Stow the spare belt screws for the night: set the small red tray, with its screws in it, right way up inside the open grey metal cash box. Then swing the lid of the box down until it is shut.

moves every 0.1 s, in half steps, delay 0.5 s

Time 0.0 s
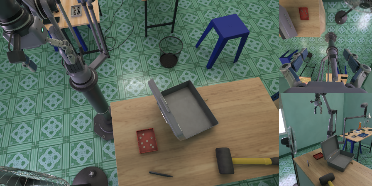C563 R432603327509599492401508486106

hold
R505510495496498500500
R517526488492498503500
R530544478487496506500
R539560471479494507500
R548572466475494507500
R554576461472496505500
R558578459470496504500
R558576461470496502500
R560576461471496497500
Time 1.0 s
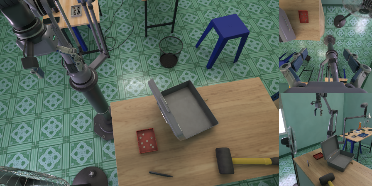C563 R437611324506599485401504483106

R560576461471496495500
R560576463471498495500
R562574462471498493500
R562572462471498491500
R560574463471500489500
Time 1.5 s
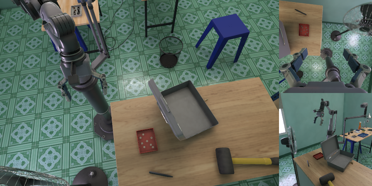C563 R452632313504591459402495480106

R560574463473500489500
R564574462475498489500
R558570467476498489500
R553566472481498490500
R542554479489498493500
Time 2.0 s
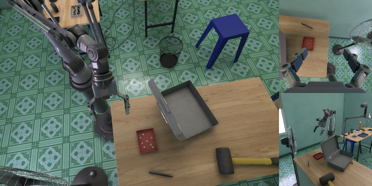C563 R469653303509576436402494479106

R530542484494500497500
R519528492
R511518495
R506510497
R504504500
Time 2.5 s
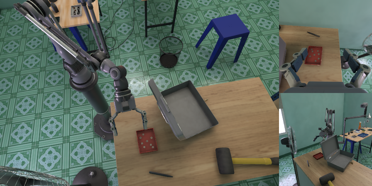C563 R485673294516559421402499479106

hold
R500500500
hold
R506508501
R517520506
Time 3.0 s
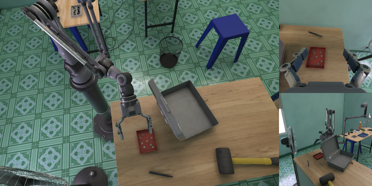C563 R489679292517557420402500479106

R529536509500498498500
R540548511
R539552509
R529552503500500502500
R520546498
R510538497
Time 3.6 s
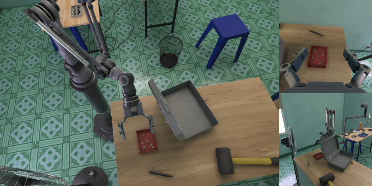C563 R491682293517557420402500479106

R502528498
R500518498
R500510498
R500504500
hold
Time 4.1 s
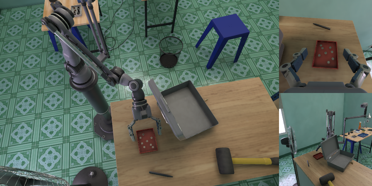C563 R499695294518557420402500478106

hold
R500500500500500500470
hold
hold
hold
hold
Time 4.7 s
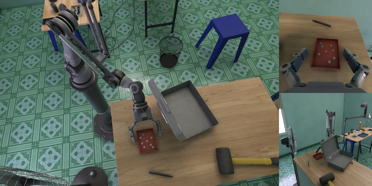C563 R500699294518557420402500478106

R496486498
R488464497500500500492
R481436496
R477410497
R477392497498498500500
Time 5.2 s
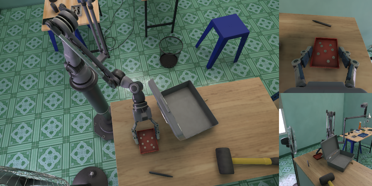C563 R500699294518557420402500478082

R481380496
R490376501498496498500
R503376506498494498500
R522378514498494500500
R543386521498492500500
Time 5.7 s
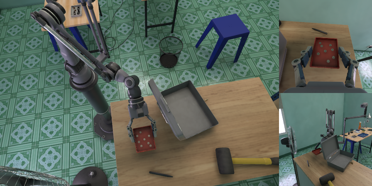C563 R495682293518558420402500478082

R564400531498490500500
R585418538498490500500
R602440544498490498500
R611468549498490498500
R613496551498488500500
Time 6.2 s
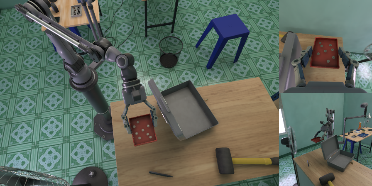C563 R497649295521558421404500474082

R613524551500490500500
R602550546500492498500
R590572544500494498500
R573590538
R556606530
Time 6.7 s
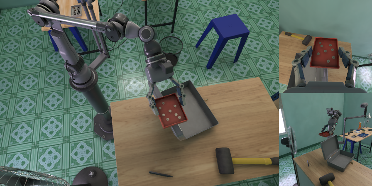C563 R522633307528557423406500465082

R539612522
R526610517
R516594512502502502500
R507572507
R502550504
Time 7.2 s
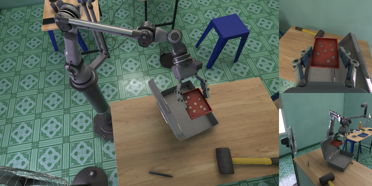C563 R546651318533557424408500460082

R500530500
R500516500
R500506500
hold
hold
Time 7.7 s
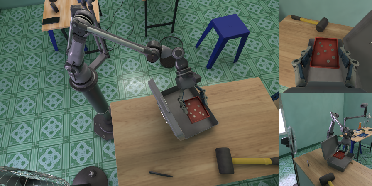C563 R551677322532557424408500461082

R500516500
R500536500
R500550500
R500558500
R498552500
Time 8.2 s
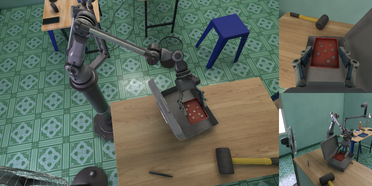C563 R552680322532557425408500461082

R498542500
R500530500
R500520500
R500514500
R500510500
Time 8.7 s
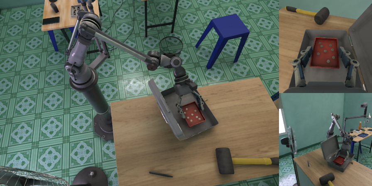C563 R552692322532557424408500461082

hold
hold
R500500500
hold
hold
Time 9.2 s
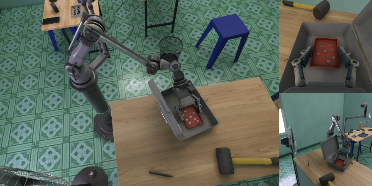C563 R551698322532557424408500461082

hold
R500500500500500500510
R500500500500500500508
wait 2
R500492500
R500474500500502498500
R498450502499504492500
R496422502500504484500
R492402503499508474500
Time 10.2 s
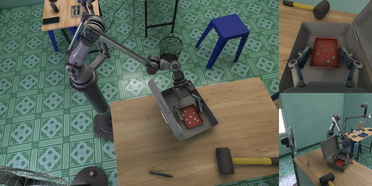C563 R551698322532557424408500461090

R488392503497512462500
R486388504497514454500
R482392504496514448500
R478398505496512446500
R474402501497510444500
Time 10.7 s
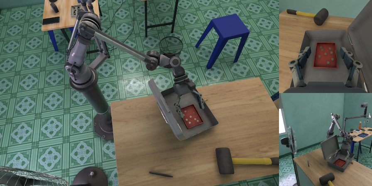C563 R551687322534555424407506463090

R470406498497510442500
R463410496495508442500
R455412495495506442500
R445418493495504442500
R435426492497500442500
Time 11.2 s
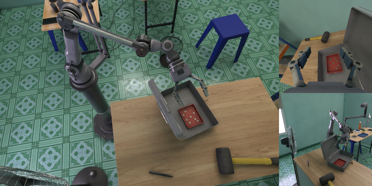C563 R547658323544537418414544474090

R422440491498494446500
R410462489499492454500
R400496486502492468500
R401530482508490479500
R415566482513488488500
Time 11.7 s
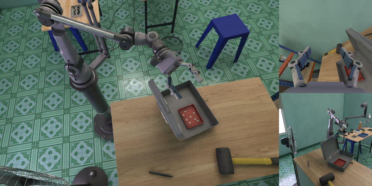C563 R535634322551510415447582477090

R436592486515488492500
R459608491517488492500
R481612494519488490500
R498606498519488488500
R508594503517488490500
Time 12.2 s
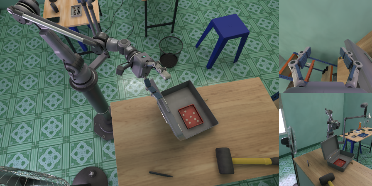C563 R511628319557492419482596478090

R513574505515490492500
R513554505511492495500
R508538503508494497500
R504524502506498499500
hold
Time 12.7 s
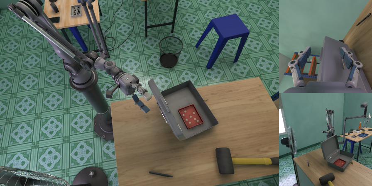C563 R501656317567497425494599491090

hold
hold
R516510498500498500460
R532518498500498500460
R538516499500500500460
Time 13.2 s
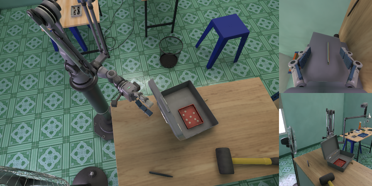C563 R503670318571499430500600499090

R536508502500500500464
R531498504
R525490507
R517490508
R515492506
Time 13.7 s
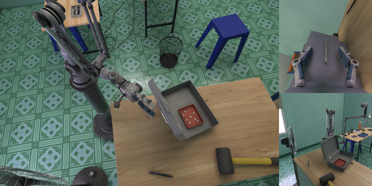C563 R507672317572500431500600500071

R511492505
R506494503
R504498502
hold
hold
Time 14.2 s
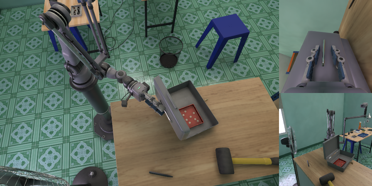C563 R514672319572500430500600500036

hold
R500498500500500500464
R500494500
hold
hold
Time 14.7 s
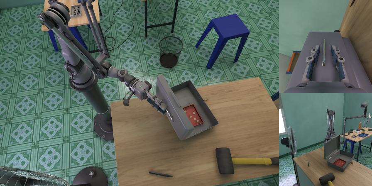C563 R516671319572500430500600500036

R506498503497500508500
R513496505494500517500
R521494508489498525500
R527492511486498534500
R534494514484500538500
R536496516483500542500
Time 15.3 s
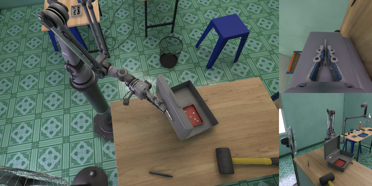C563 R516670319572500430500600500007

R538500518481498545500
R538504518481498547500
R538508518481500547500
R536512516479500547500
R534514516479500547500
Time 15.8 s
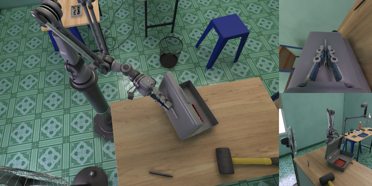C563 R522667322570510430475596489007

R532518514481500547500
R532522514482500549500
R530524515480500549500
R528526513479500547500
R524526511481500545500
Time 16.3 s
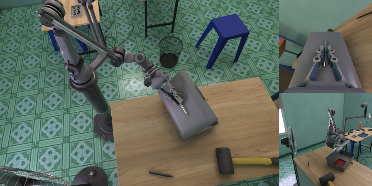C563 R533668326562526426437573473007

R519524510484500538500
R513518507487500528500
R509512505492500519500
R504506503495500511500
R502504504497500508500
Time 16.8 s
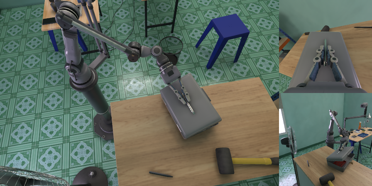C563 R542674330548537420413532463007

R502504504497500508500
R502502504497500506500
R502502502497500506500
hold
R500498502
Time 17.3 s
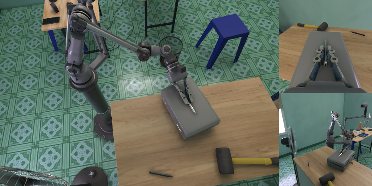C563 R546679332538539416408506461007

hold
hold
R500498502500500500540
R500498502500500500540
R500498502500500500540
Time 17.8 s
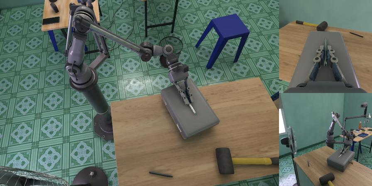C563 R546680332536539415408499461007

R500500500500500500537
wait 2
R498492500
R494476503
R489456509504500502500
R484438514508500503500
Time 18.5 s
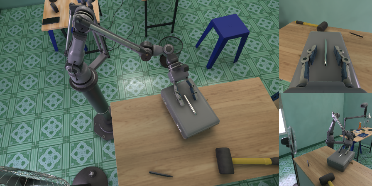C563 R547679332536539415408499461056

R476430517511500505500
R470428518515500506500
R470434518515500506500
R476450515513500505500
R481464512509500505500
